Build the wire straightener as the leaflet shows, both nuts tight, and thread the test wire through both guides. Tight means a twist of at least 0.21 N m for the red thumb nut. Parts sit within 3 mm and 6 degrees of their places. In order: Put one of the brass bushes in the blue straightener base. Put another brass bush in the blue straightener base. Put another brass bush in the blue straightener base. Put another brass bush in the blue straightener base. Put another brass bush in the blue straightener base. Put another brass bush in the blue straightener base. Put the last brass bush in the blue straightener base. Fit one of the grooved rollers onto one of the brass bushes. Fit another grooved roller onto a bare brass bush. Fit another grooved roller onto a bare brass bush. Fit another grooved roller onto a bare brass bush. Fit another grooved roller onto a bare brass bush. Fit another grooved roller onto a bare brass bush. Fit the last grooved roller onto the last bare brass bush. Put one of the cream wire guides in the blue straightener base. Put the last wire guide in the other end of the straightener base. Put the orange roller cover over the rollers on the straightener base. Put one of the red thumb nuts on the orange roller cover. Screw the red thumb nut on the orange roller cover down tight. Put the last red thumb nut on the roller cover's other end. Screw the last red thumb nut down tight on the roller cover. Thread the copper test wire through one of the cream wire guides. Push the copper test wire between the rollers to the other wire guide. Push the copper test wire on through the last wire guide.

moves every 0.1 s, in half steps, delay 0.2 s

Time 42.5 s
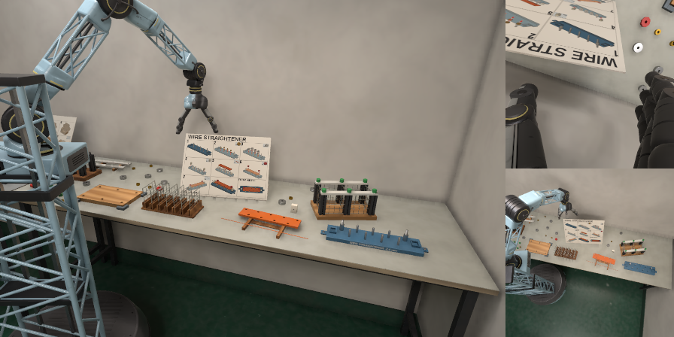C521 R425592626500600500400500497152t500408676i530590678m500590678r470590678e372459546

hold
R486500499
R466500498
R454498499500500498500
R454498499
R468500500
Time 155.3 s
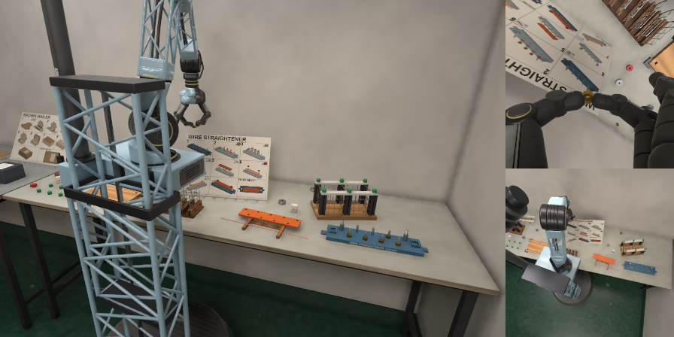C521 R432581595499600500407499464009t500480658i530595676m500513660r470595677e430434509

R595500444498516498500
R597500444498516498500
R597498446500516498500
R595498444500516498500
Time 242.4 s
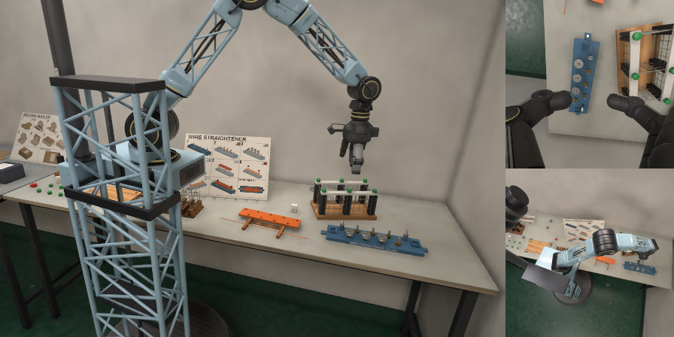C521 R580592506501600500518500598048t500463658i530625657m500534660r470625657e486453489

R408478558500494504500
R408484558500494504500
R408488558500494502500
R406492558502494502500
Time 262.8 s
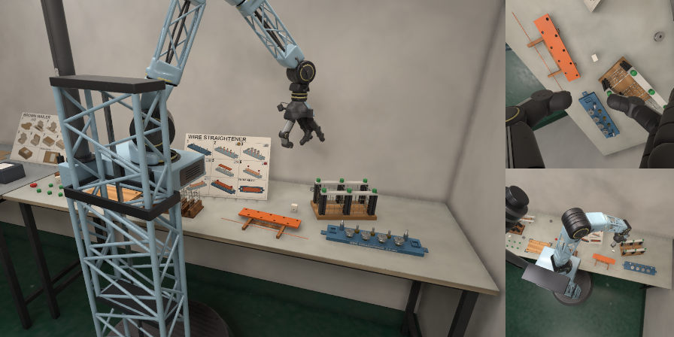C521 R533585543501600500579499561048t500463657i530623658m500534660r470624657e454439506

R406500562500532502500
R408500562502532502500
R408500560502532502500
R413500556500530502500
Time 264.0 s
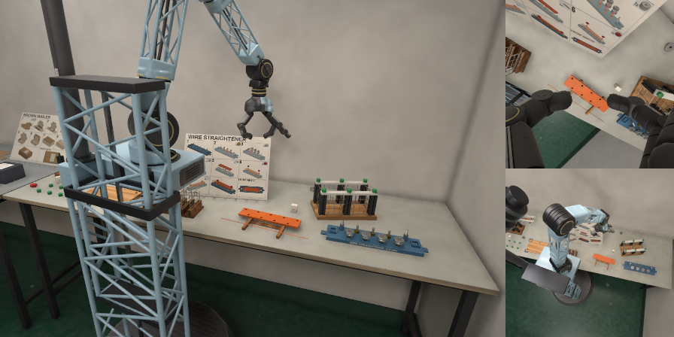C521 R501585564500600500596500527048t500463657i530625657m500534660r470624657e439435508

hold
R462500526500514500500
R421500551500528500500
R402500562500532500500
R406500562500534500500
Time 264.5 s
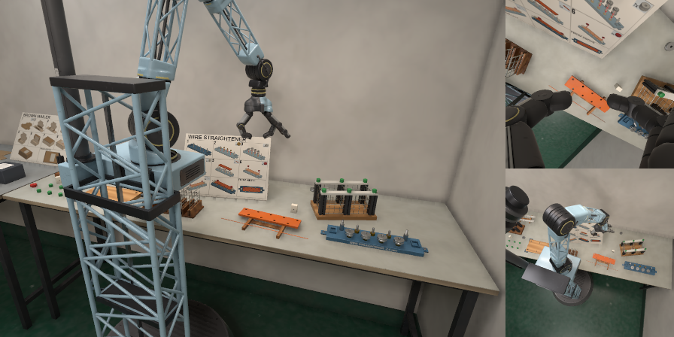C521 R496585567500600500598500520048t500463657i530625657m500534660r470624657e436435509

R410500562502534500500
R406500562502532502500
R404500560500532502500
R408500560500532502500
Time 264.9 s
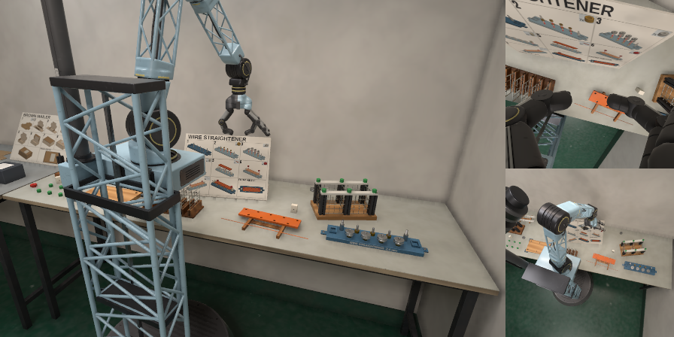C521 R475585581501600500600499494048t500463657i530625657m500534660r470624657e431435511

R408500562502532502500e497502518
R406500562502532502500
R408500560502532502500
R406500560502530502500
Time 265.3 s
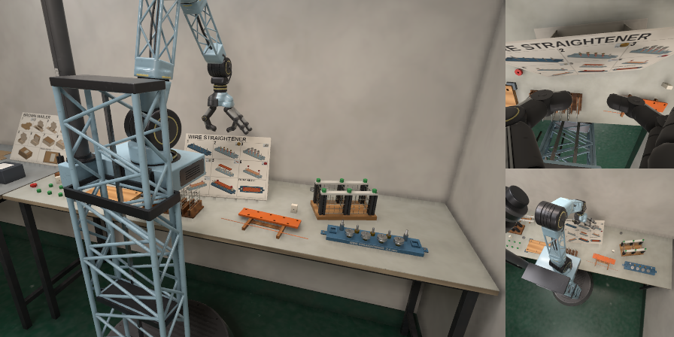C521 R454585594501600500595499470048t500463657i530625657m500534660r470624657e429435516

R406500560500530502500
R408500560500532502500
R408500562502532502500
R408500560502530502500
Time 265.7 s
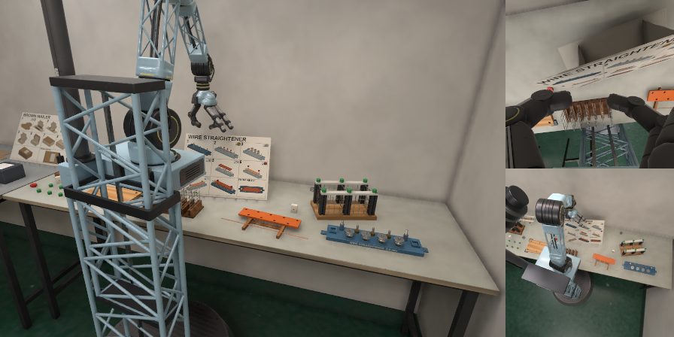C521 R434585607501600499585499448048t500463657i530625657m500534660r470624657e427437524

R408500560502528502500
R408500560502528502500
R408500560500528502500
R406500560500528502500e481522555
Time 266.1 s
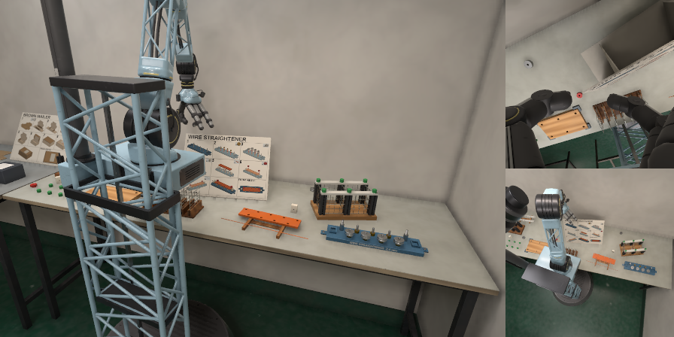C521 R416585619501600500573499432048t500463657i530625657m500534660r470624657e425439532

R408500560502528502500e479522555
R411500558502526502500e473522552
R427502547502518500500e473520542
R446504536502510500500e478518531
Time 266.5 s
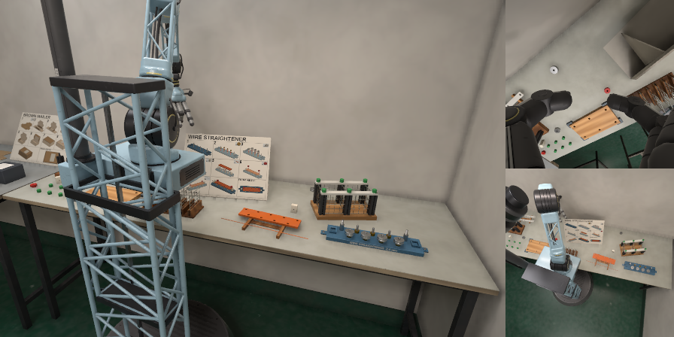C521 R393585634500600500554499416048t500463657i530625657m500534660r470624657e418445548

R456502529502508502500e469514522
R456502529502508502500e451512519
R442516536e438520530
R433530544e432530540
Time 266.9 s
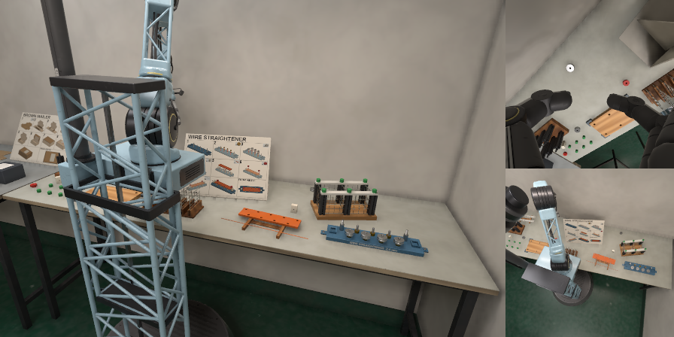C521 R381585642500600500546500411048t500463657i530625657m500534660r470624657e410449554

R437552542500500500500e435540550
R450576531e445546554
R469598520e445548550
R488608507e439546542
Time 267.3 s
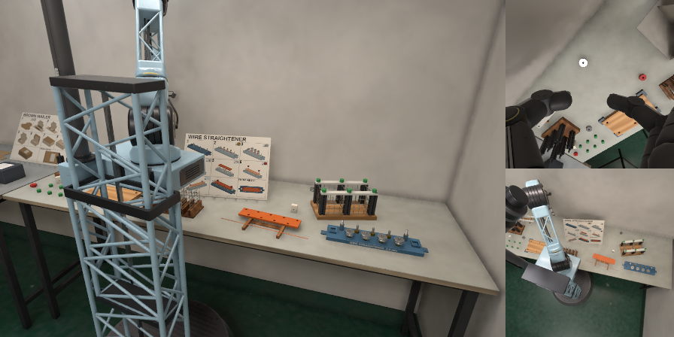C521 R368594650500600499545499411048t500463657i530625657m500534660r470624657e397457565

R498610500e432548536
R502610498e430552535
R502612498e430560535
R502612498e432566534
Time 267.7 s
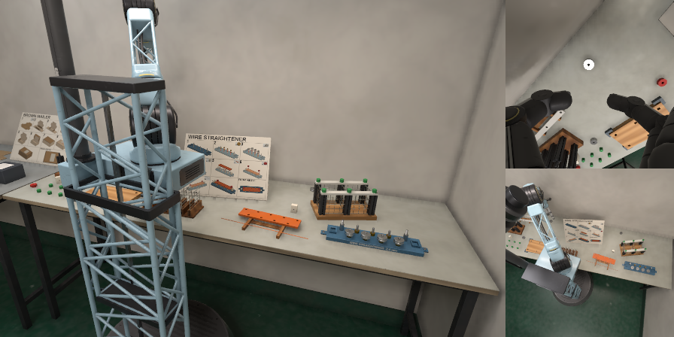C521 R365617652500600499545499411048t500463657i530625657m500534660r470624657e382469574

R502610500e448566537
R504606500e471564542
R504590498
R502566498
